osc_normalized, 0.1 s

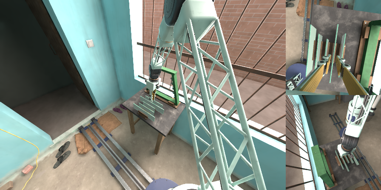R 775 246 146, 0 0 -100, 86 -51 0, 24. Base. Camera 62 224 848, 73 12 -68, 17 -99 0

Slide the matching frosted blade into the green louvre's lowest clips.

[0.000, 0.000, 0.000, 0.000, 0.000, 0.007, 0.72, 0.000, 0.000, 0.000]
